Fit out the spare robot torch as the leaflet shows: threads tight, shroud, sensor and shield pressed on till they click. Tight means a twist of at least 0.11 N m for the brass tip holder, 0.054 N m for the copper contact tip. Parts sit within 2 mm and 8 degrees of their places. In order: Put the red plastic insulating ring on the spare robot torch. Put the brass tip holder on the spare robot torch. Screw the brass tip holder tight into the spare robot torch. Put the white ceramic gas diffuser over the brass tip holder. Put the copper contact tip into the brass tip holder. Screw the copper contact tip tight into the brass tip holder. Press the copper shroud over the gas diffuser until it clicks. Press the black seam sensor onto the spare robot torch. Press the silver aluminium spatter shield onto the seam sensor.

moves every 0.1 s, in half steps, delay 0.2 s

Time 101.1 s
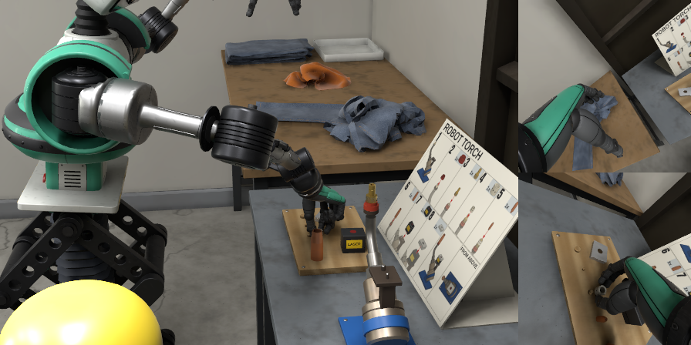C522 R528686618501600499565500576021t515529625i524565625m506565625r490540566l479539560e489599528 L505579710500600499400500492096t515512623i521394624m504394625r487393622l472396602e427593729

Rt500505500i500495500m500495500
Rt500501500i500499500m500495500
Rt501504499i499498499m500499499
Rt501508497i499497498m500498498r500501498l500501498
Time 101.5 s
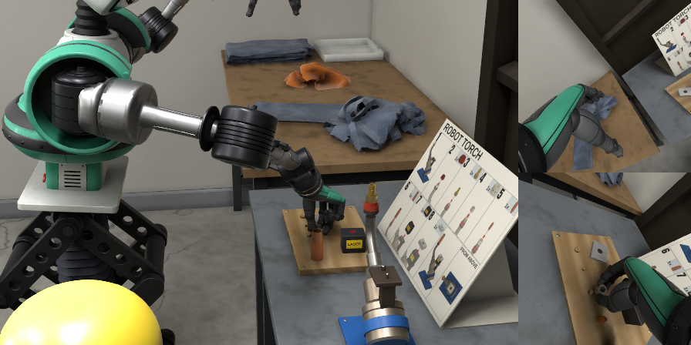C522 R528686618501600499565500576014t515532625i524561626m506560626r490540566l479539560e489599528 L505579710500600499400500492096t515512623i521394624m504394625r487393622l472396602e427593729

Rt501511497i499496499m500497498r500500497l501500497
R500492500r500500497l501501497
R500478500t501509498i499495499r500500497l501501497
R500458498t500508498i499494498r500500497
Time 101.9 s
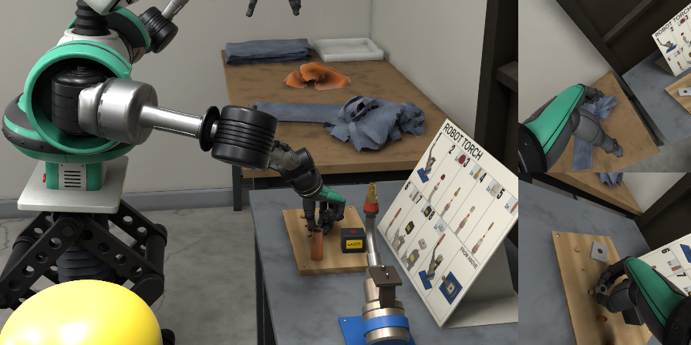C522 R528686618501600499565500576012t515533624i524561625m507560625r490540564l479539557e489599528 L505579710500600499400500492096t515512623i521394624m504394625r487393622l472396602e427593729

R501442496500498500500m499495498r500500497l500500498e500458488
R502424489500494500500r500500497l500500498e499444482
R505408481500492500500e492434471
R507398464500486502500r500501497l500501498
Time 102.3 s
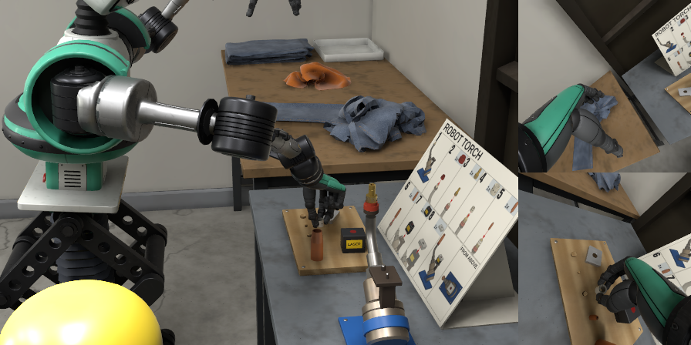C522 R528677617501600500565500576012t514533625i524560625m506560625r490540560l479540554e489595526 L505579710500600499400500492096t515512623i521394624m504394625r487393622l472396602e427593729

R513388451500480502500
R516390436500476502500
R516394426498472502500r499501499l500501499
R521402415498468502500
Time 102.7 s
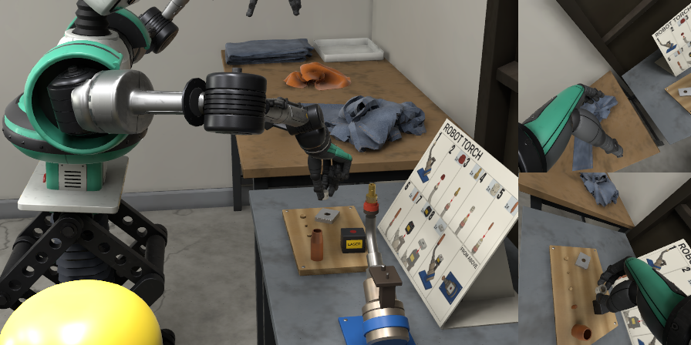C522 R530656610501600500556500583012t514533625i524560625m506560625r490541557l479541552e486582517 L505580710500600499400500492096t515512623i521394624m504394625r487393622l472396602e427593729

R523408406500466500500
R524418400500466502500m500496499r500501499l500500499
R525424394498468502500e466498460
R526432391498470502500
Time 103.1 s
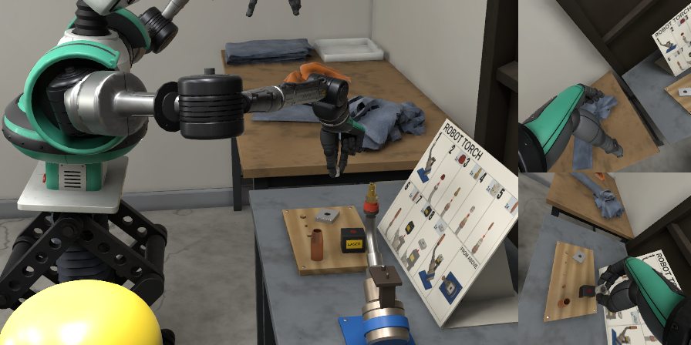C522 R534637593501600500537500593012t514533625i524560625m506560625r490542557l478542551e478578504 L505580710500600499400500492096t515512623i521394624m504394625r487393622l472396602e427593729

R526438387500474500500
R524450390500478502500
R524460392498484502500
R524472402498490502500e488496490
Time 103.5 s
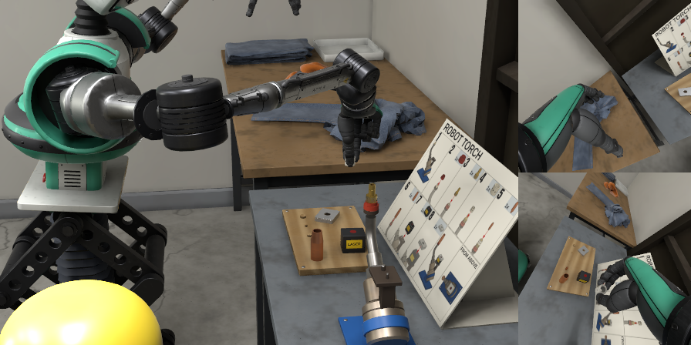C522 R539624571502600500519500598012t514533625i524560625m506560626r490542556l478542551e472579497 L505579710500600499400500492096t515512623i521394624m504394625r487393622l472396602e427593729

R520482413498494500500e490494492
R517494428
R512506443
R509514462
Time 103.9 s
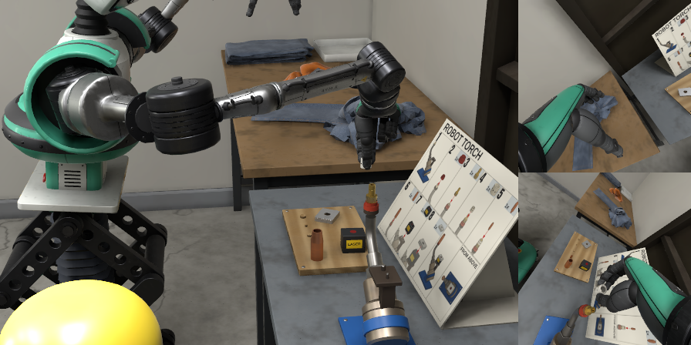C522 R544618552501600500512500599012t514533625i524560625m506560626r490542556l478542551e469579494 L505579710500600499400500492096t515512623i521394624m504394625r487393622l472396602e427593729

R505518481
R501516496
hold
hold
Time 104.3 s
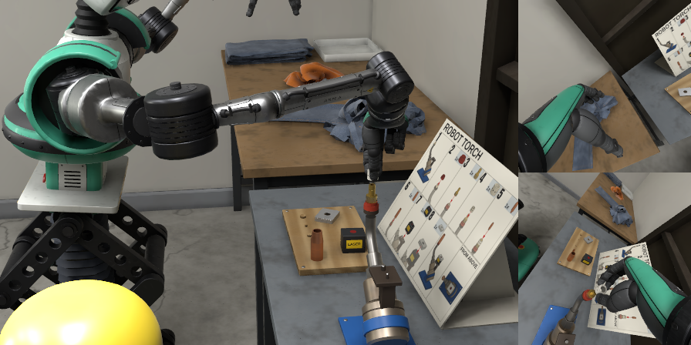C522 R546621546501600499512501599012t514533625i524560625m506560626r490542556l478542551e468580493 L505579710500600499400500492096t515512623i521394624m504394625r487393622l472396602e427593729

hold
R499504496502500500500
R499506494504500497500
R497506494504500497500
R498502498
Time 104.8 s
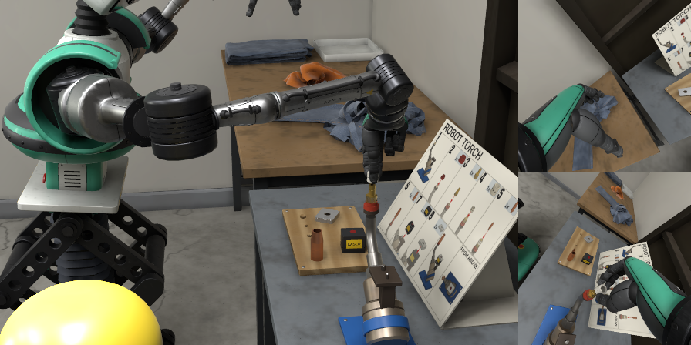C522 R546622546501600499512500599012t514533625i524560625m506560626r490542556l478542551e468581493 L505579710500600499400500492096t515512623i521394624m504394625r487393622l472396602e427593729

hold
hold
R500500502502500500500
R500502502
R500504500
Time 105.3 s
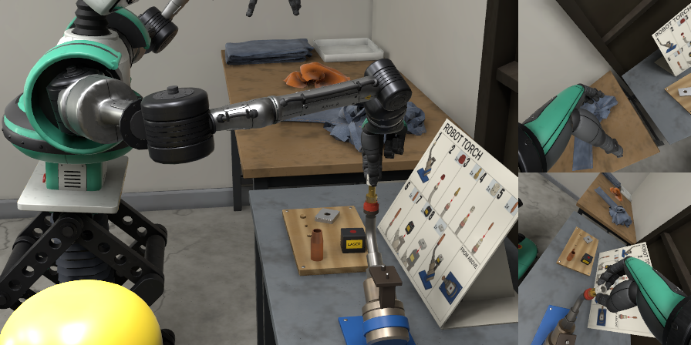C522 R545623545502600501512499599012t514533625i524560625m506560626r490542556l478542551e467581492 L505579710500600499400500492096t515512623i521394624m504394625r487393622l472396602e427593729

R500504500
R500506500
R500508500
R500510500
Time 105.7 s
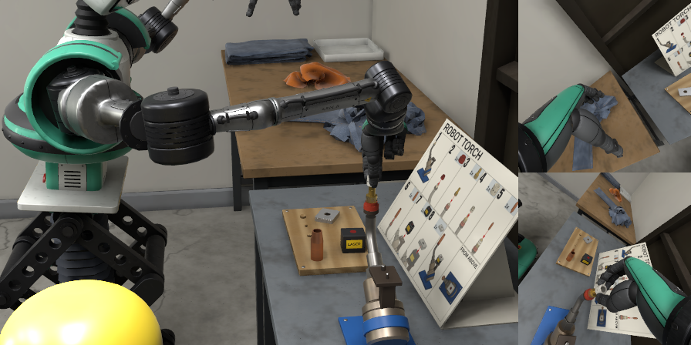C522 R545624545502600502512498599012t514533625i524560625m506560626r490542556l478542551e467582492 L505579710500600499400500492096t515512623i521394624m504394625r487393622l472396602e427593729

R500512500
R500512500
R500512500500500498500
R500510500
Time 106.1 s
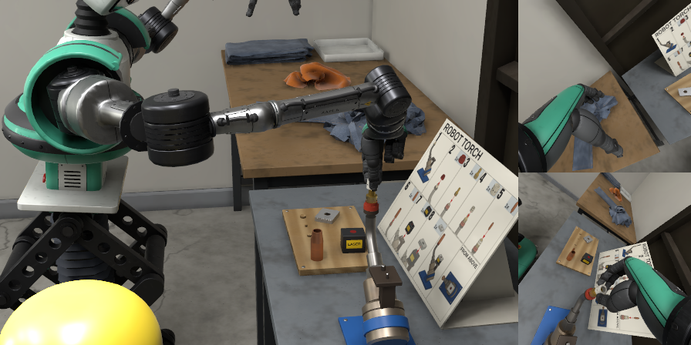C522 R546626545502600502512498599012t514533625i524560625m506560626r490542556l478542551e467582492 L505579710500600499400500492096t515512623i521394624m504394625r487393622l472396602e427593729

R500508500
R500506500
R500506500
hold
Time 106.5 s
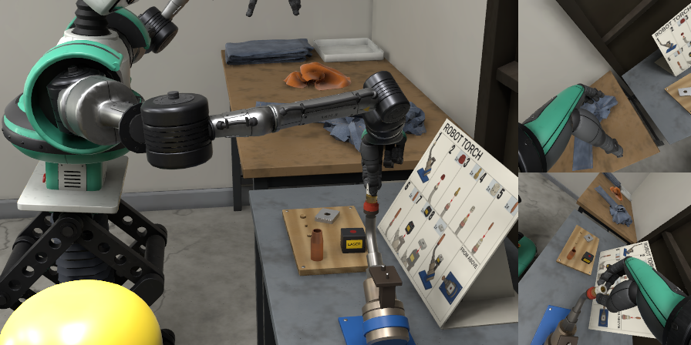C522 R546628545503600502512498599012t514533625i524560625m506559626r490542556l478542551e467583491 L505579710500600499400500492096t515512623i521394624m504394625r487393622l472396602e427593729

hold
Ri499496499m500496497r500501500
hold
hold
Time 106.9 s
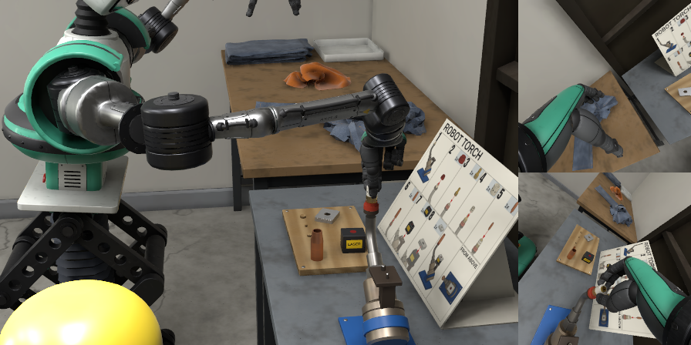C522 R546629545503600502512498599012t514533625i524560625m506559626r490542556l478542551e467583491 L505579710500600499400500492096t515512623i521394624m504394625r487393622l472396602e427593729

R500500500500498500500t501504499i500498500m500498500
R500498502500496500500t500499500i500499500m500500501r500499500
R500498502500494500500i500501500m500501501
R500496500500494500500t500499500i500502500m500501500
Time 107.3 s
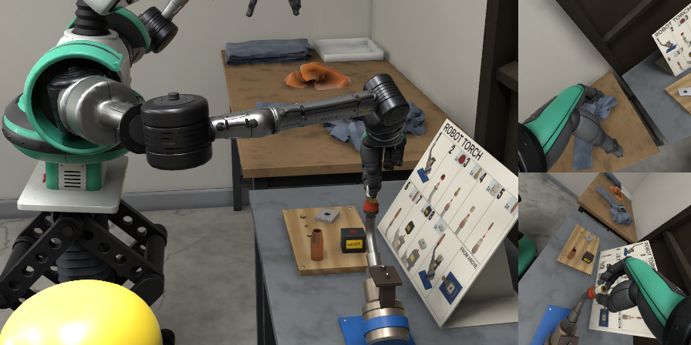C522 R546629545503600502512498599012t514533625i524561626m506560625r490543556l478542551e467583491 L505579710500600499400500492096t515512623i521394624m504394625r487393622l472396602e427593729

R500484500t500498500i500503500m500502500
R498468502t500497500i500503500m500503500
R493452518t500494500i500506500m500507500r500499503l500499503e503478504
R487450539500502500500i500504500r500499504
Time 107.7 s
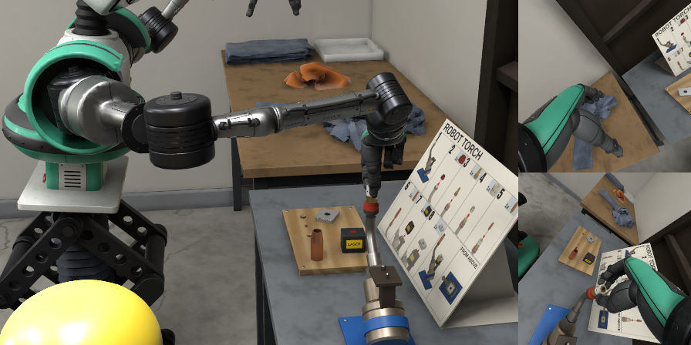C522 R546627545503600502508498600016t514531625i524563626m506561626r490542556l478542551e468583492 L505579710500600499400500492096t515512623i521394624m504394625r487393622l472396602e427593729

R477470570500508502500r500497505l501498506
R469498593498512502500t501499500r500499506l501499503
R464524609498518500500e503492504
R460540613500524500500r500501503l500500502
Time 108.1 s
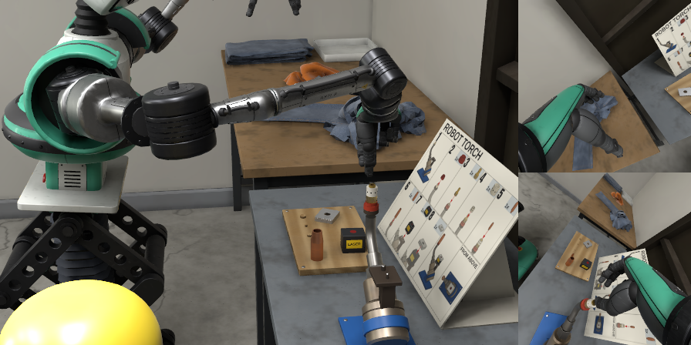C522 R543619553503600502510498599028t514525625i524568626m506568626r490541560l478540554e468580493 L505579710500600499400500492096t515512623i521394624m504394625r487393622l472396602e427593729

R460552613500528500500r500500502
R462562609500528502500
R465572604500530502500r500500501l500500502e528494527
R468580598500530502500e533490536
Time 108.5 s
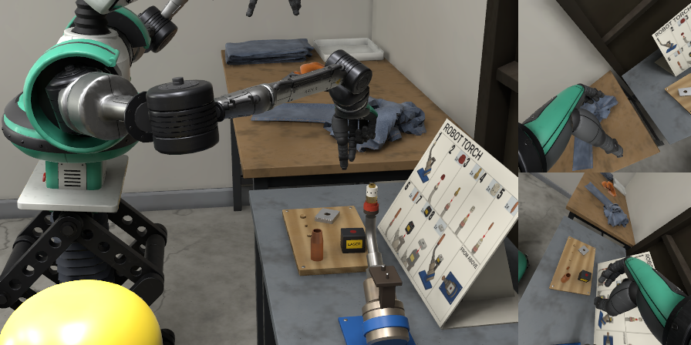C522 R535626575502600500525499597028t515525625i524568626m506568626r490540565l478539557e469579494 L505579710500600499400500492096t515512623i521394624m504394625r487393622l472396602e427593729

R470590589500528500500
R472596579500526500500l501500501
R477602563502520500500
R483602548502514500500
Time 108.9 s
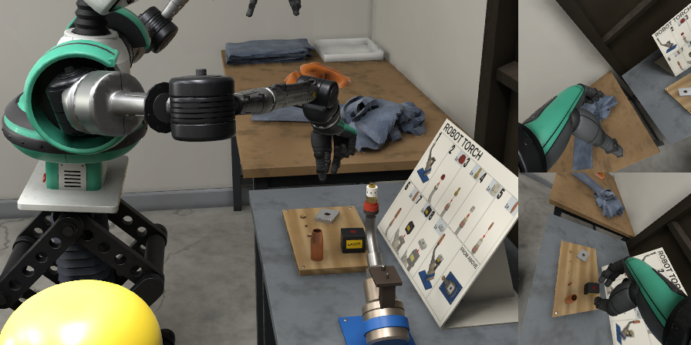C522 R529642594500600499544501590028t515525625i524568626m506568626r490540566l478539559e476578502 L505580710500600499400500492096t515512623i521394624m504394625r487393622l472396602e427593729

R489598530500510500500e527536538
R493588518e520536529
R498574509e512534518
R498560502e506536511
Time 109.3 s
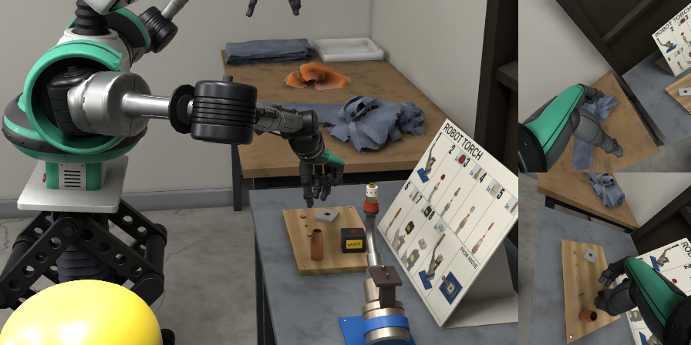C522 R525662605499600499554501584028t515525625i524568626m506568626r490540566l479539560e483584511 L505579710500600499400500492096t515512623i521394624m504394625r487393622l472396602e427593729

R500546500e503526507
R500534498e503518506
R500518500
hold
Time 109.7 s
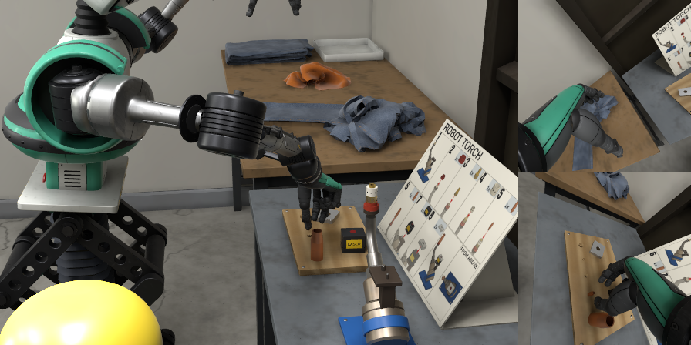C522 R524675606499600499554501584028t515525625i524568626m506568626r490540566l479539560e485590514 L505580710500600499400500492096t515512623i521394624m504394625r487393622l472396602e427593729

hold
hold
R500512498t500504500i500497500m500497500
R500526498502500498500t500506499i500497499m500497499l500500499
